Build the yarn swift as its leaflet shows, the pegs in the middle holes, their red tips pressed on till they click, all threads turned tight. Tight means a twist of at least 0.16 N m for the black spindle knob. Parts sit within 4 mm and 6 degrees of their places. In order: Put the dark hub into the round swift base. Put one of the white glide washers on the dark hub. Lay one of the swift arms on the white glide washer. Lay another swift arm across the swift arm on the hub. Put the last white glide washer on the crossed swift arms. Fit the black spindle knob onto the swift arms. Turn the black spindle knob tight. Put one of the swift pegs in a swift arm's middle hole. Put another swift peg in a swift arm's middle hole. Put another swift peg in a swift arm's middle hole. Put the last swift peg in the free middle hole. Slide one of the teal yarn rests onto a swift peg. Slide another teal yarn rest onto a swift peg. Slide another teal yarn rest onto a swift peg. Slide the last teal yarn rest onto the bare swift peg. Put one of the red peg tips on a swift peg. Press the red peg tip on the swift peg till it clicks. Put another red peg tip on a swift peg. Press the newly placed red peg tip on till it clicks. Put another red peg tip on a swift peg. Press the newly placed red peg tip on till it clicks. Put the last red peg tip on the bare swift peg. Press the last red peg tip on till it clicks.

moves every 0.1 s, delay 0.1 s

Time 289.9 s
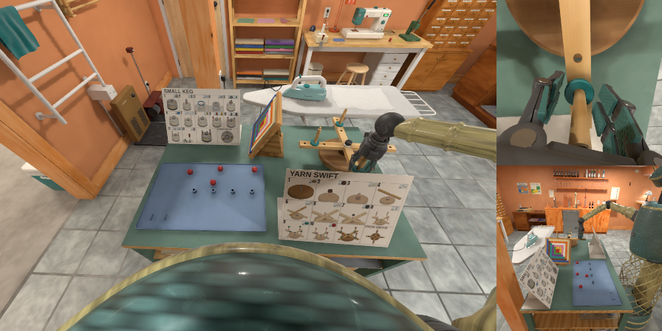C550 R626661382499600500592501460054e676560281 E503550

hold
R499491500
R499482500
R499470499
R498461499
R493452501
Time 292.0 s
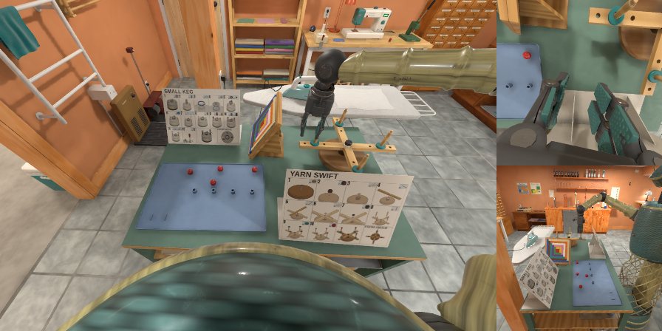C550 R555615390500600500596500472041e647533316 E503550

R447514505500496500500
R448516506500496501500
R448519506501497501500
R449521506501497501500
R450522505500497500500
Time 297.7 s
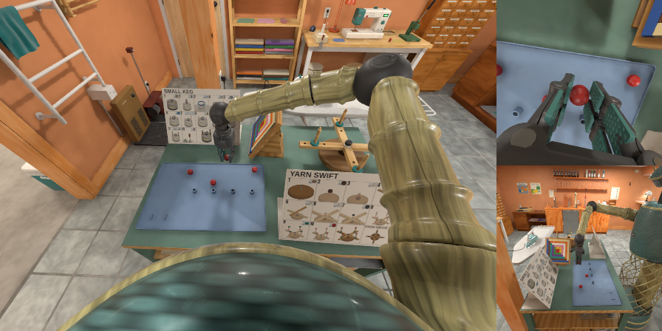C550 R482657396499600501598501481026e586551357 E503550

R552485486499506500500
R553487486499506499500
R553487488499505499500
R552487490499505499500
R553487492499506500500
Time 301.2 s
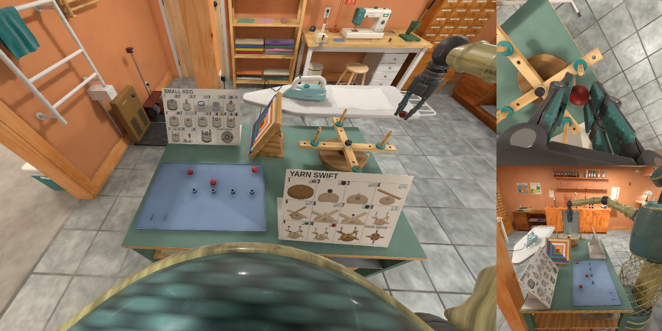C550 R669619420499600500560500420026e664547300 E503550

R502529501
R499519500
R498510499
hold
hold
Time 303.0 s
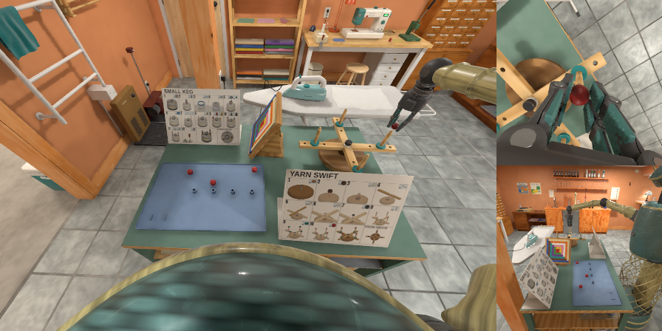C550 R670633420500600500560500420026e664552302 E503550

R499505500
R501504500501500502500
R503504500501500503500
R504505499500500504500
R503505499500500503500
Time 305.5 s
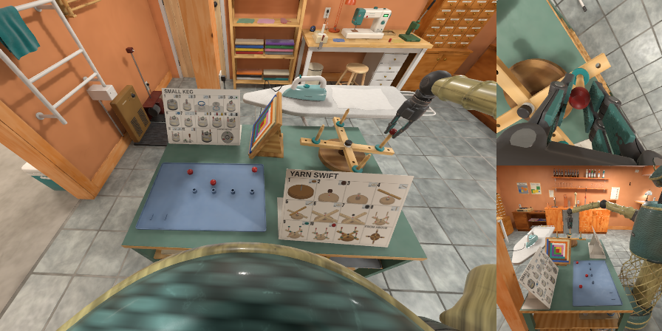C550 R672641420493600501560505420026e665557302 E503550

R495493500499500496500
R495491500499500496500
R495491500500499496515
R496494500
hold
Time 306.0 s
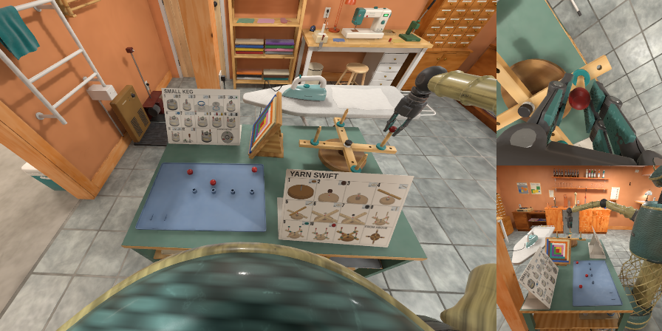C550 R670638420500600501561501421041e664554302 E503550

hold
hold
hold
R499494499
R499489499
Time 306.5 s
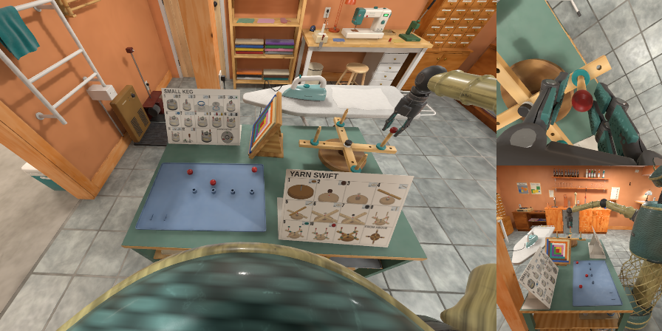C550 R670637420500600500561501421041e664553302 E503550

R499485500
R499483499
R499487497
R500493495
R500497496
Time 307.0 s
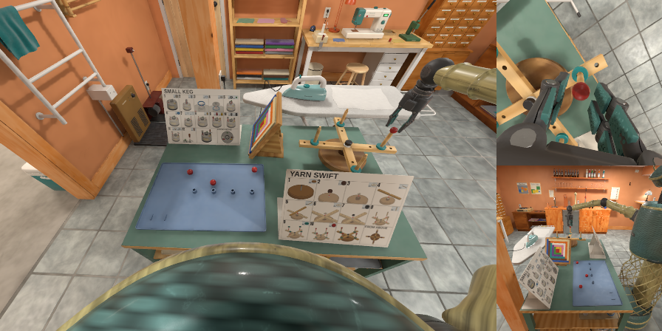C550 R670631419500600501561501421041e665551300 E503550

hold
hold
R499499500500501500460
hold
hold
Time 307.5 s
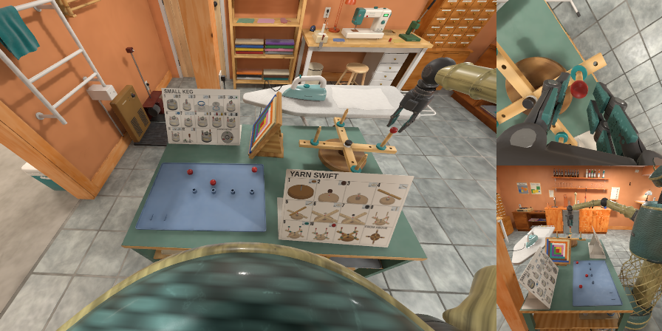C550 R670631418499600501560501420018e665551300 E503550

hold
hold
hold
R499502500
R500506499500500501500
R503508499500500503500
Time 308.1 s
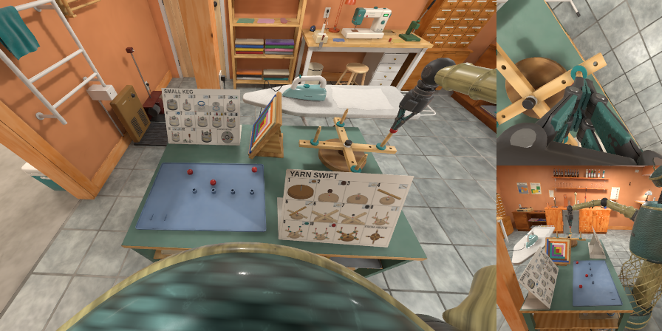C550 R670632418499600501560501420000e665552300 E503550

R505507499500500504500
R505507499500500503500
R502507499500500502500
R501507500
R500510500500499501500
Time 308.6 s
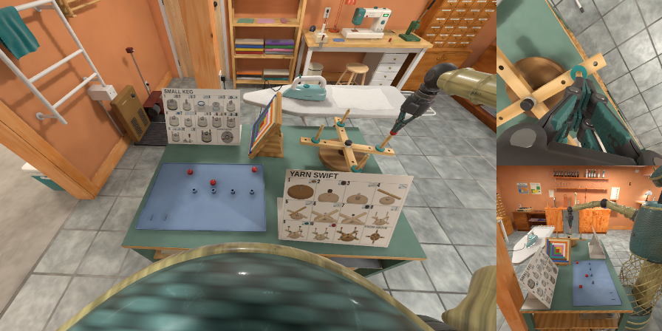C550 R672635419494600501560504420000e666554301 E503550

R500512500
R501513499500500501500
R501513499
hold
hold
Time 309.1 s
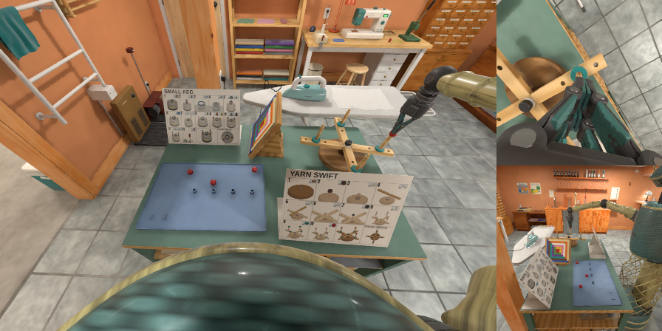C550 R673637419493600501560506420000e666555301 E503550

hold
R499505500
R499501500
R498499500499500499500
R497496500
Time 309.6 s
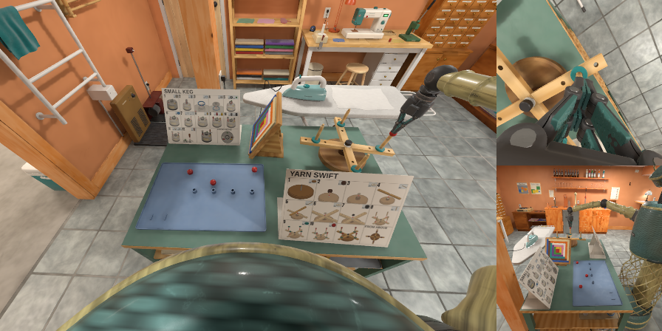C550 R672636418493600501560505420000e665555300 E503550

R497494500500500498500
R496492500500500498500
R494491500500500497500
R493491500500500495500
R495494500
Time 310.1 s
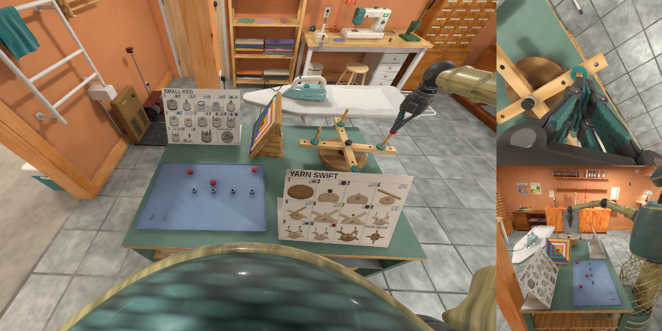C550 R670633418498600501560502420000e665552300 E503550

hold
hold
hold
hold
hold
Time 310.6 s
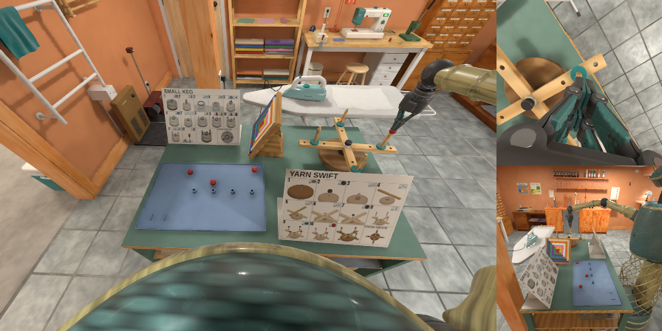C550 R670632418499600501560501420000e665552300 E503550

hold
hold
R499492499
R497482499
R493471498
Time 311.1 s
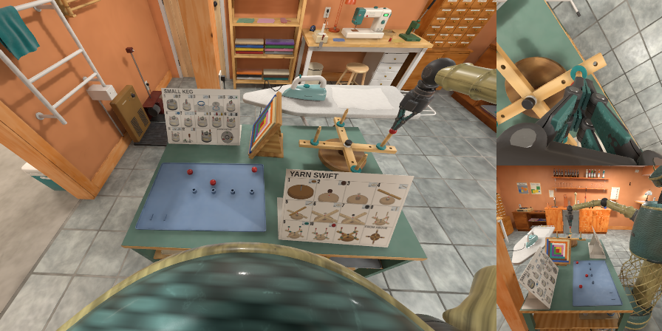C550 R669629418499600501560501420000e665550299 E503550

R488465495
R477467491499499500500
R467476486499497500540
R458489483500496500540
R452499481500496500540
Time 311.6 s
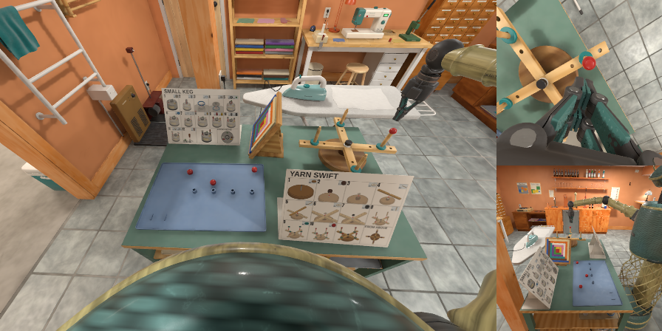C550 R656615413500600501563501422010e667544293 E503550

R448506480499495500531
R447509480499494500500e504502493
R448511481500494501500
R448511481500494501500
R447510483499494501500
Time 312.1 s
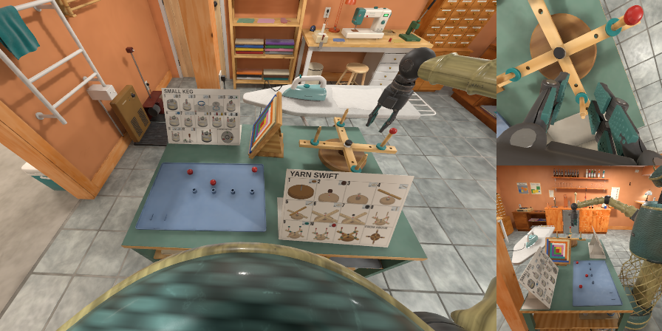C550 R629620403500600501571501429041e669543290 E503550

R446510484499494501500
R446510485500494500500
R446510485500493500500
R447510486500493501500
R447510487499494501500
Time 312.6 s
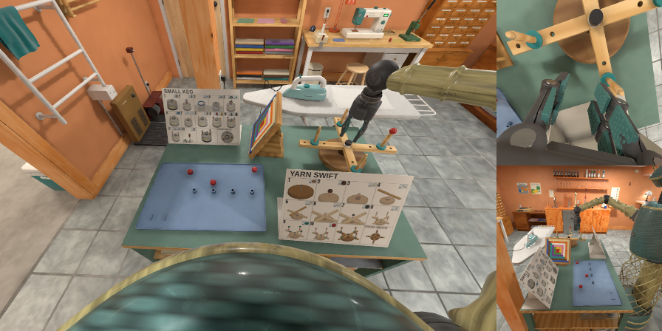C550 R601625395500600501579500438041e665541296 E503550

R447510488499494501500
R446510489500493501500
R446510490500493501500e482497524
R447509491500493500500e480499526
R446510491500493500500
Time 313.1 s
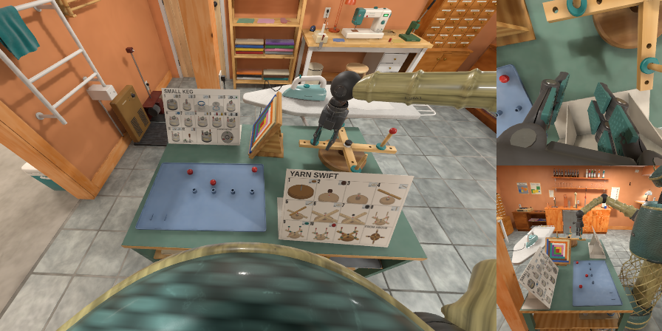C550 R572630389500600500586500448041e655539309 E503550

R445510492500493501500
R446510493500493501500
R447510494500493500500
R446510495500493500500
R445510495500494501500
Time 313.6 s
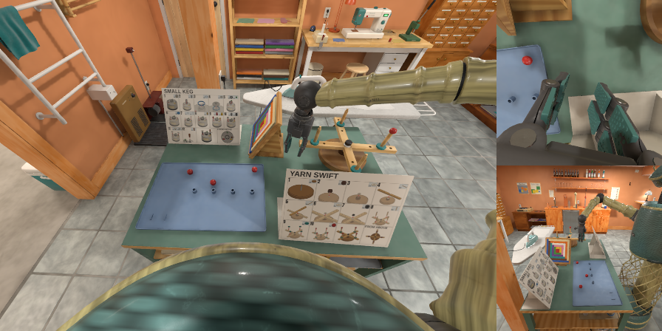C550 R543636386501600500592499460041e638537326 E503550

R445510495500494501500
R447509495500493500500
R447509495500493500500
R446510496500494501500
R446510496500494501500e460508524
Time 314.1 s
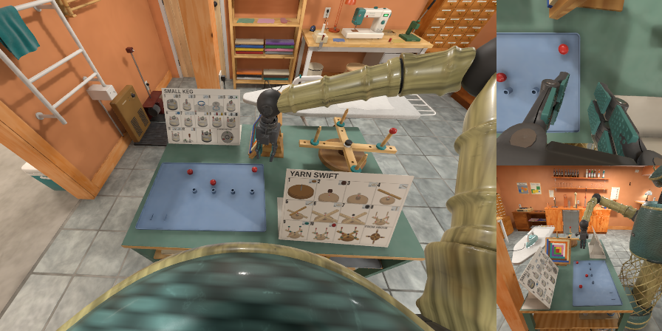C550 R514641383500600500596500471041e616537341 E503550

R447510495500494501500e458509523
R446510495501494500500e455509522
R446509496501494500500e455507519
R446510495500494501500
R447510496500495501500
